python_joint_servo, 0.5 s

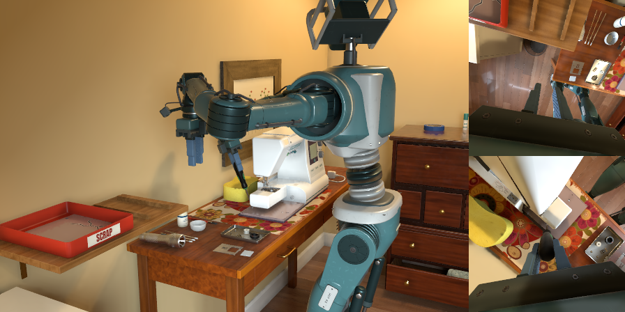R joints 83 24 -98 66 -88 96 -13, 511 -192 946, -27 -18 -95, -80 58 12, 25. L joints 91 77 -79 123 97 -99 46, 358 328 1095, 1 -1 -100, 1 -100 1, 24. Torso joints 469. Base. Camera -365 1397 1382, 48 -85 -21, -87 -49 -2
right.servo_j([1.453, 0.422, -1.711, 1.153, -1.540, 1.682, -0.226])
right.gripper.move(0.025)
left.servo_j([1.586, 1.348, -1.378, 2.139, 1.686, -1.736, 0.808])
left.gripper.move(0.024)
torso.move(0.469)
base.move(0.000, 0.000, 0.000)

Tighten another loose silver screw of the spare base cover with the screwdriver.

right.servo_j([1.449, 0.423, -1.714, 1.160, -1.544, 1.677, 0.885])
right.gripper.move(0.000)
left.servo_j([1.586, 1.346, -1.378, 2.138, 1.686, -1.737, 0.809])
left.gripper.move(0.025)
